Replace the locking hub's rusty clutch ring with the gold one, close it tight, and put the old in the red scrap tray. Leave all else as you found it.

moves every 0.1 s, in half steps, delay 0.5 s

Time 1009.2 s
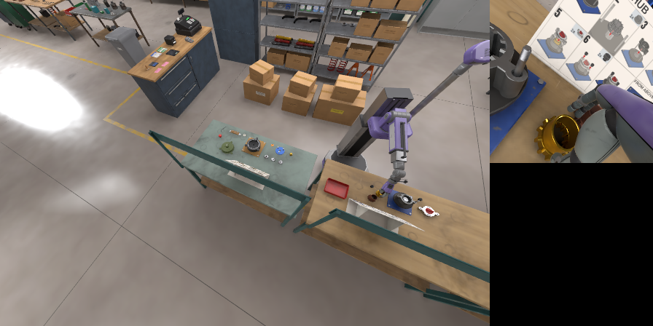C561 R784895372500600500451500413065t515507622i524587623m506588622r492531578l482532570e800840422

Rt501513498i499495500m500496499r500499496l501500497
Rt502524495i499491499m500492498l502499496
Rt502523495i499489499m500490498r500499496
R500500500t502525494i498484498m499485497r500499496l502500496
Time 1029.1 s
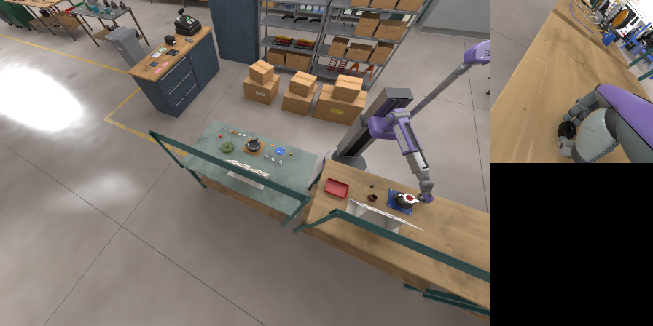C561 R865902358500600500568500427022t515530622i524567623m506566623r491531577l482532569e840847400

Rt501515495i499494498r500499496
Rr500499496l500500498
R498494504r500499496l500501498
R498488504500498500500
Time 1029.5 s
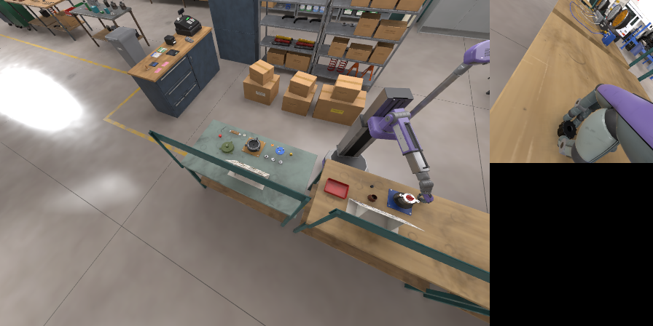C561 R865902358500600500568500427021t515530622i524566623m506565623r492530572l484531563e840847400

R497476501t500515495r500500496l500501499
R492466498500496500500
R476452494500492500500
R460440490501488498500t501517494i499493499m500490496r500501497
R442426482499486497500t502519493i499492498m500488495l501500500
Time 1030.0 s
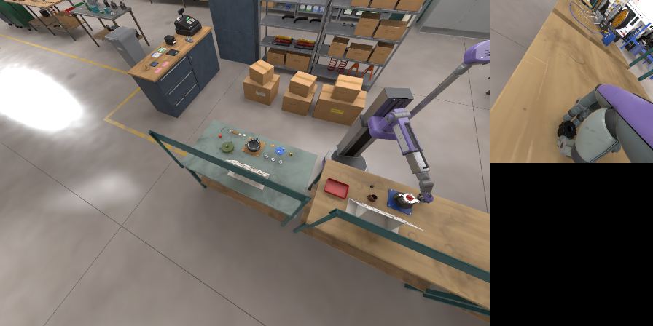C561 R865902358500600500568500427021t515529622i524566623m506565623r492528568l484530559e840846400

R429418475500484500500t502521492i499490498m500487495
R421414473500484500500
R423414474500484500500i498491498
R427420476500484500500
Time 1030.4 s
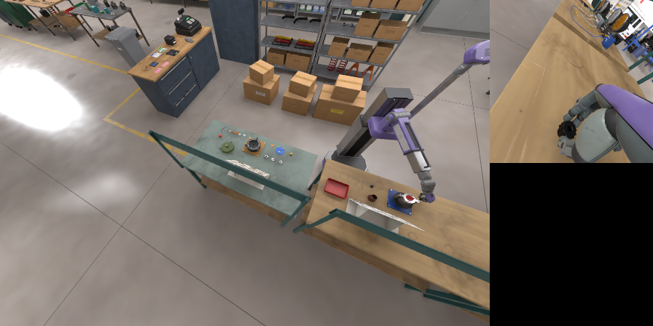C561 R863896357499600500570501429021t515529622i524566622m506565623r492528565l483531557e838841399

R435430478500484500500
R453454486500484500500
R474480493500484500500
R488498498500484500500
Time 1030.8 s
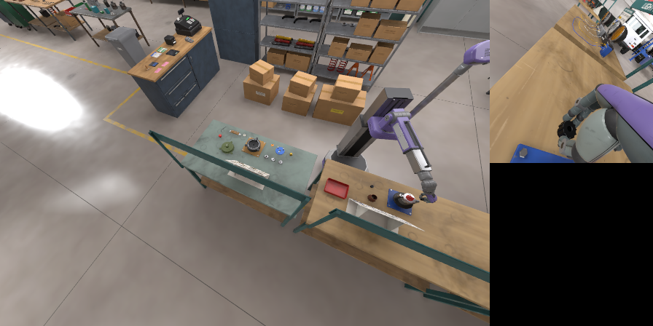C561 R850880352500600500578500437020t515530622i524565623m507565623r492529564l483531556e825828392

R496504500500484500500
R499504502500488500500
R501502503500492500500
hold
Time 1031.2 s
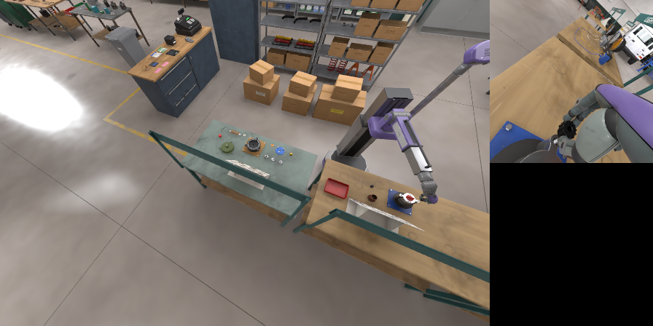C561 R837866348500600500585500447021t515530622i524565623m507565623r492529564l483531556e813816385

hold
R498498504
hold
hold
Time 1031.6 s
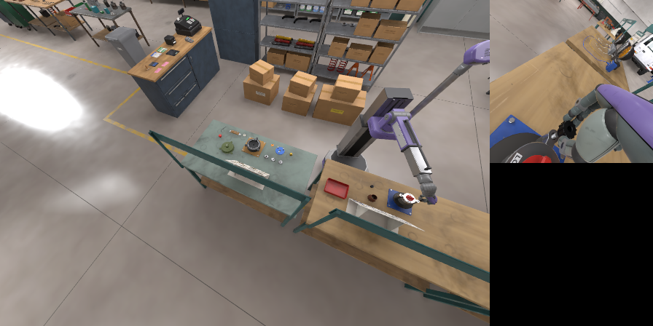C561 R835866347500600500590500456021t515530622i524565623m507565623r492529564l483531556e811817381

hold
R499500502
R499504502
R498506504
R498508504
R498512504
R498514504
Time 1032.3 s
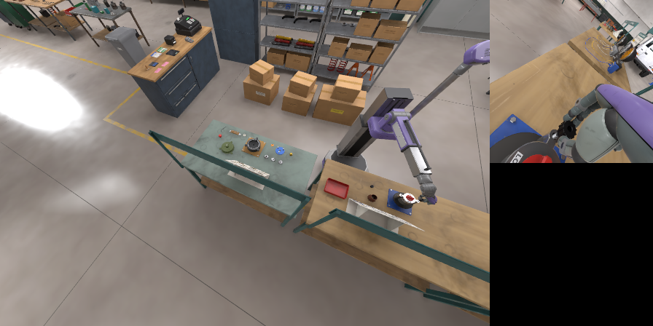C561 R835867347500600500591500458021t515530622i524565623m507565623r492529564l483531556e811817381

R499510502
R499506502t502514495i499495499m499490496
hold
hold
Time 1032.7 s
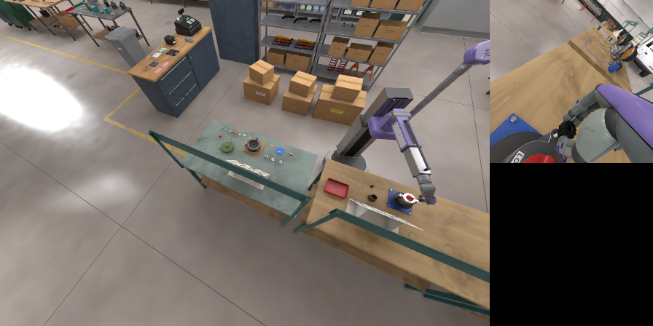C561 R835869347500600500591500458021t515530622i524565623m507565623r492529564l483531556e810818381

R499498502500526500500t501515495i499494498
R499498502500556500500
R498500504500582500500m500491497
R498500504499600502500t501516495i499494499m500490496
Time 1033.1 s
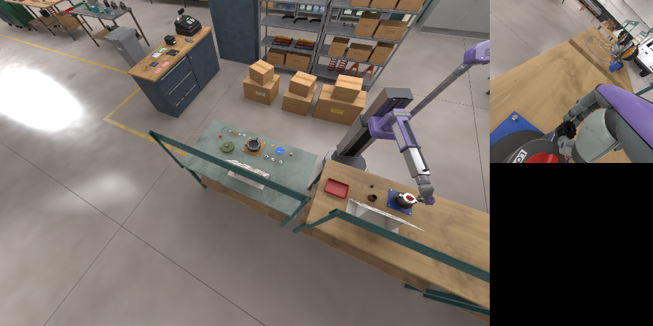C561 R835871347500600500591500458021t515529622i524565623m507565623r492529564l483531556e810821381

R498498504499610502500t502518494i499493499
R499498502499610502500
R499500502499610502500t502517494
R499500502499610502500
